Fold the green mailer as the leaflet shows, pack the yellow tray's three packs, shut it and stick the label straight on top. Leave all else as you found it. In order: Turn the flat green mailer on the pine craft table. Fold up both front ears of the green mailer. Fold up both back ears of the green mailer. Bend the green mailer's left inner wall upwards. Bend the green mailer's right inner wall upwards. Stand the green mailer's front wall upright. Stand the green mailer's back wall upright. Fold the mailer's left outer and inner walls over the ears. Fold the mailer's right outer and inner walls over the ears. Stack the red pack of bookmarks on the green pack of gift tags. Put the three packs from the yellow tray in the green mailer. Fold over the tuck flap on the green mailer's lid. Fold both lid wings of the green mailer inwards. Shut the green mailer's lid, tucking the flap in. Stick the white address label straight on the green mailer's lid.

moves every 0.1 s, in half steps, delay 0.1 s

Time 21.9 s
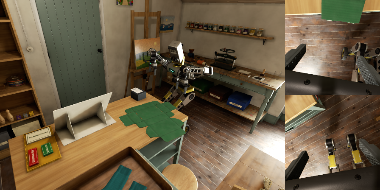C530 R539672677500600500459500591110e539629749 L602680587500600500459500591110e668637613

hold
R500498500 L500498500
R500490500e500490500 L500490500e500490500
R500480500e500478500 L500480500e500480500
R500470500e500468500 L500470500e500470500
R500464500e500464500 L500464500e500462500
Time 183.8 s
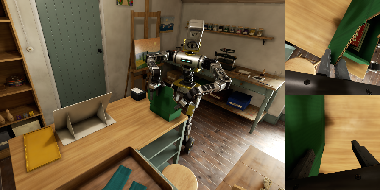C530 R536670541500600500443500418086e526610613 L575679511457584533557497582010e664628524

R510428515e495458511
R505426507e503460505
R479446515495500489500e481478525
R447474532486500476497 L500498500500500500490
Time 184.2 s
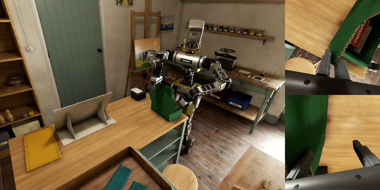C530 R537655544501600499443500418086e524602617 L576679511457584533557497582009e664628524

R423496543480500468500
R421504547481500465484 L498498501500500500506
R444504531486500476500 L500500500
R476502511493500490500
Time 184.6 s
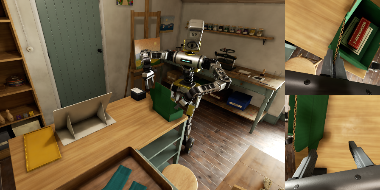C530 R524654552521597487443501418067e513607630 L575679511457584533557498582010e664627524

hold
hold
hold
R443536520486500476474
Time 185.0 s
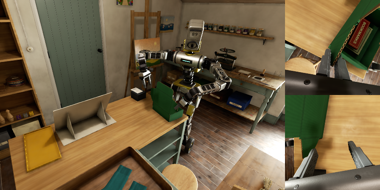C530 R521654553525595484443501418067e511609633 L575679511456584533557497582010e664628524

R391566536473500453500
R406556533478502461500
R465522512490502485500
R502500499
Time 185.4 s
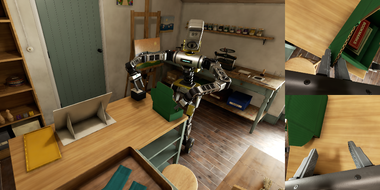C530 R505664558547583471443504418049e508620640 L575679511457584533557497582010e664628524

hold
hold
hold
L500500500
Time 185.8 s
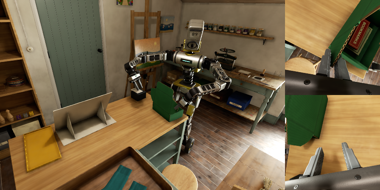C530 R505663558546584471443503418041e508620640 L575679511457584533557497582010e664628524

hold
hold
L497498502504512509520
L493496507506524520500
L489494512507528522500
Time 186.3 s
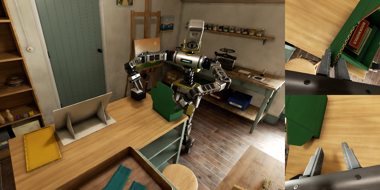C530 R505663558546584471443503418041e508620640 L575679511455581537562498579030e663630525

L487492516507528522500
L485492520507526522500
L484492523506524520500
L479490529505524518500
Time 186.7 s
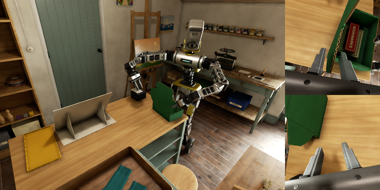C530 R505663558546584471443503418041e508620640 L572677514452572549575505566030e660632526

L474486537504520517500
L471486539503514512500
L475488534502508506495
L485492520502504503500
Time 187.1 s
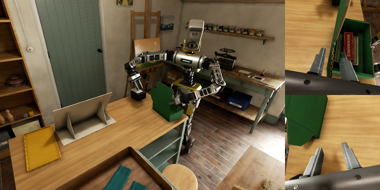C530 R505663558546584471443503418041e508620640 L567674522452564559583512554030e655635527

L495496506501502502495
hold
L502500499500500500495
hold
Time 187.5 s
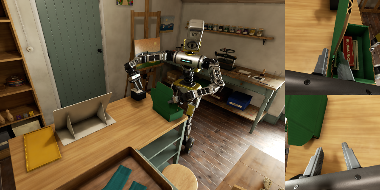C530 R505663558546584471443503418041e508620640 L565673524452563560584513553015e654635527

L500500500500500500495
hold
L500500500500500500497
hold
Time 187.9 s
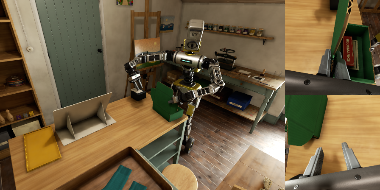C530 R505663558546584471443503418041e508620640 L565674524452563560584513553004e654635527

L500500500500500500497
hold
hold
hold
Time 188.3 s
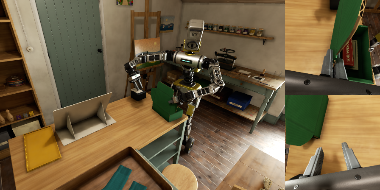C530 R505663558546584471443503418041e508620640 L565674524452563561584513553003e654635527

R506474498502500511510 L499498498499496498500
R514450495505502521520 L498498497501492497504e508492497
R518438495505504525500 L495500493502486496500
R517442493507504524508e503448498 L493500493502484496500
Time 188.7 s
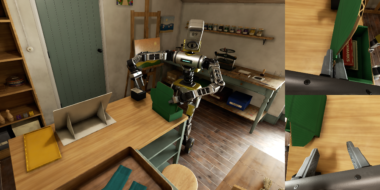C530 R507656558537589473442499418061e508616641 L565674524451564559582511556003e654635527

R517444489508504526500e508452487 L494500495504484495500
R518446480506504527503e513456477 L495500493504482495500
R521452471505504525500e520458465 L494498492504482495500
R521456464505504525500 L495498493505482494500
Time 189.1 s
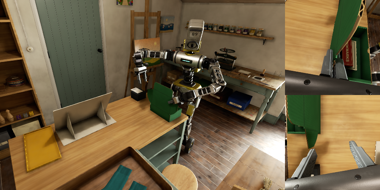C530 R511643553516596477441491420071e511604636 L564673522445564554574506567003e657634526

R520462455506504523500 L494498495505482494500
R519468450506502523500 L494498495504482495500
R520474448505502521500 L497500495504484495500
R524478447505504521500 L498500494505486497500
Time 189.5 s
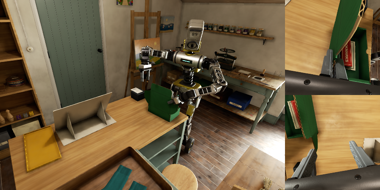C530 R515637544501598480441485421071e517598627 L562673521442564550566501576003e659634526

R530490448504502517500 L498500497505486497500
R535500449502502513500 L496498498503488498500
R537512455501502509500
R540520463501500504500
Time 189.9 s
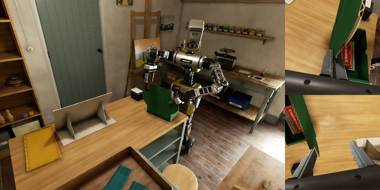C530 R522635533489598483441480422071e528595615 L562673521439564546559498581003e661634526

R526516478
hold
hold
R500500500500500500500
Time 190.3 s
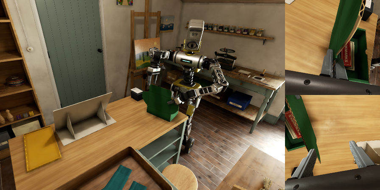C530 R526638529488598483442479421071e533597609 L562673521439564546559497581003e661634526

hold
hold
R504506499500498500500
R509512496500496500500e502498499
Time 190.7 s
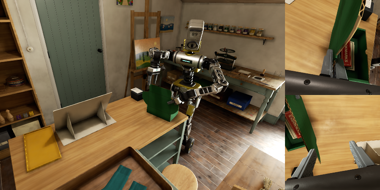C530 R526638529488598483442479421071e533597609 L562673521439564546559497581003e661634526

R507516495
R503518498
R501530502507500495500
R503536505512500492500
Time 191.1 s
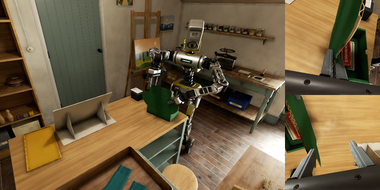C530 R528642529488598484443480420071e533597609 L562673521439564546559498581003e661634526

R515526519507500495500
R526514538
R528514544502500499500
R524524539508500494500
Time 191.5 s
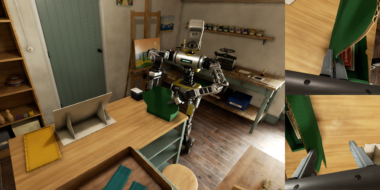C530 R532647535491599488442485420071e528600612 L562673521439564546559499581003e661634526

R520536530512500492500 L502500496503498498504
R518546526513500491500
R513552523512500492500e496516498
R510554518511500495500e497520499
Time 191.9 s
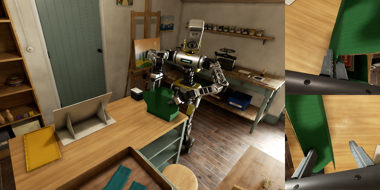C530 R536654541498600496441496419071e526603614 L562673521439564546559498581003e661635526

R510552518508498497500e492522503
R512548521 L501498497
R509532516502500499500
R503514508
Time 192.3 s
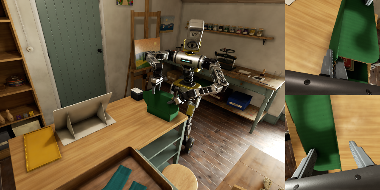C530 R539662544500600500442500419071e525606614 L562673521439564546559498581003e661634526

hold
hold
R499522498500500500484
R498536497500500500483 L501498497501498497510
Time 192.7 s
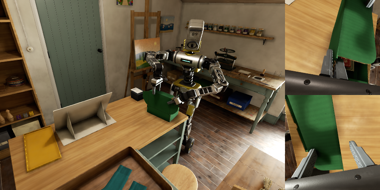C530 R539663544500600500442500419071e524607615 L562673521439564546559498581003e661634526

R497532495 L501498497501498497509
R497516495 L502500499
R497510495 L518510488495500489500
R497510495498500501496 L536516475488500482500
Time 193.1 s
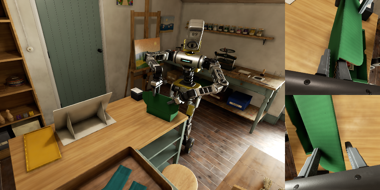C530 R539668544501600500442501419054e524610614 L563673520439565546558497581012e661634526

R494516495 L543518471484500480500
R493520493500500500490 L543518471484502480500e510474493
R490524490 L542520469485502479500
R489526488499500503487 L539518468486500480500
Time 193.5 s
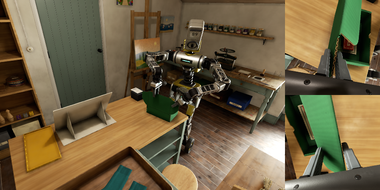C530 R538671543501600501442501419041e525612613 L573677513452580537558498581012e664629525

R490520485 L525512483491500487500
R491516487500500500488
L500500500
R498506497500500500527
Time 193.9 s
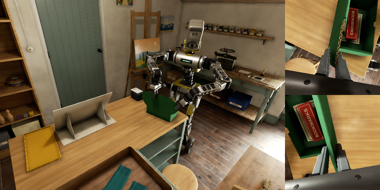C530 R536674540501600501442501419017e527613612 L576679511457584533558498581012e664627524

hold
hold
hold
R500498500498500501521
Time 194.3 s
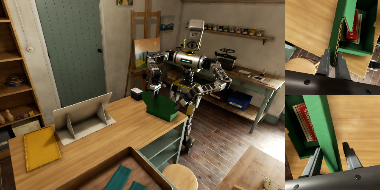C530 R536674540500600501442501419044e527614611 L576679511457584533558498581012e664627524

R505484507
R510468515500500500521
R514448520500500500500
R512436518e490458517
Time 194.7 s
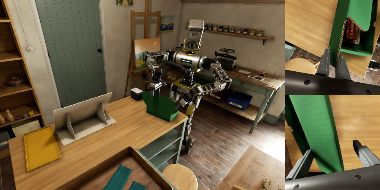C530 R538669543500600501442501419086e526612613 L576679511457584533558498581012e664627524

R508428512
R497430507499500498500
R469452519493500486500
R437480536484500472497
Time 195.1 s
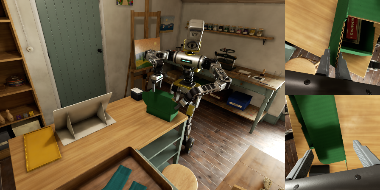C530 R538655545502600499442500419086e524604616 L576679511457584533558498581012e664627524

R421498544479500466500
R420504543479500466481
R423516536480502468500e461536570
R424530530480502468474e472542558
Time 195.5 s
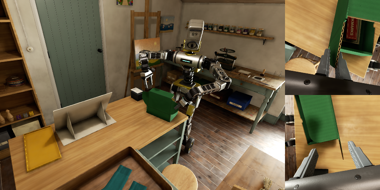C530 R520655555528594482442502419066e510611636 L576679511457584533558498581012e664628524

R427544524480500468500e483546543
R435548518482500471500
R459532511490500482500
R488512503497500495500
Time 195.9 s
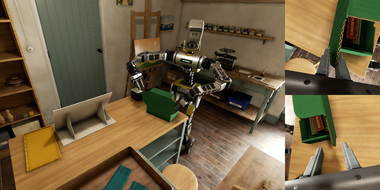C530 R507663559546584472442504419040e508618642 L576679511457584533558498581012e664628524

hold
hold
R514530485500502500496
R528560474 L500500500500500500497
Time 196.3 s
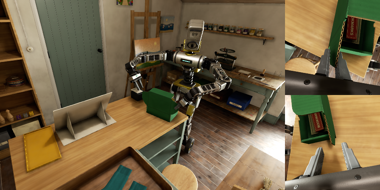C530 R507664559546584471442504419039e508620642 L576679511457584533558498581012e664628524

R536570471500502500496 L498502497
R530558477 L495502493502502499500
R521538485500500500496 L493500493
R511520495500504500500 L493500493502496499500
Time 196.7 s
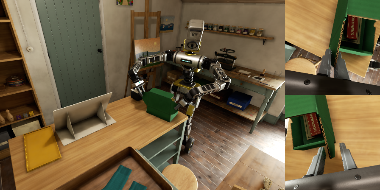C530 R514677553546584470441504419028e510626639 L575679510457584534559497581009e663628524

R511508505501526502496 L499500503501476497500
R513502513501548502500e477486562 L507500514499452498503
R516498516501558502496e478480571 L511498519499442498503
R517496515501560502500 L509496520499440498497
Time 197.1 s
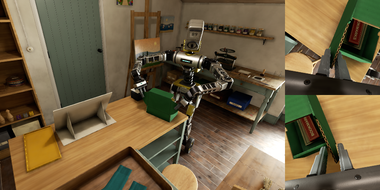C530 R516679555537584461424504436020e507626645 L576679511452584523538497592012e667627524

R520498511501560502496 L503498522499440498500e536474500
R520498508501560502500 L500498522499438498497e522476500
R523498506502560499496 L499498523499438498500e504484499
R523498501502562499500 L497500521502438499505e494490499
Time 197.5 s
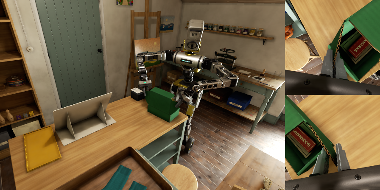C530 R520679557515585450403502475013e505622655 L576678516448585499494498600003e676622524

R519498499500548500497 L497500517502452499500
R511498498500524500500 L497500509
R501498497500506500497
R499500498
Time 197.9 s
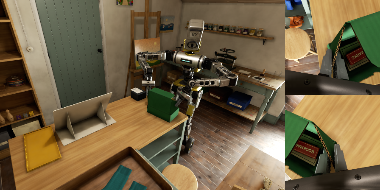C530 R523679557501586448400502502004e505620655 L576678518450585485468498595006e675621524

R500500500500500500503 L500500500500500500497
hold
L501500497500498500505
hold
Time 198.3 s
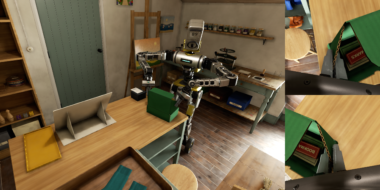C530 R523679557501585448400502502005e505620654 L576679519450586485468499595003e674621524

hold
hold
R507500500501522502500 L497500507500478500500
R516498499501544502497 L494500516500458500497
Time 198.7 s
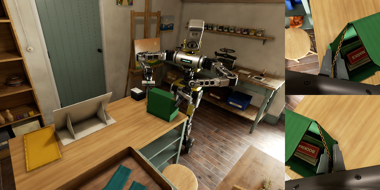C530 R524679557498586449400502508005e505620654 L576679519452586482462498593006e674621524

R519498496499552503500 L492500520498450501500
R518500498496554505500 L494502516496446501500
R519504499491552504500 L494504519492448506500
R523506501486550507500 L495508521488450511500
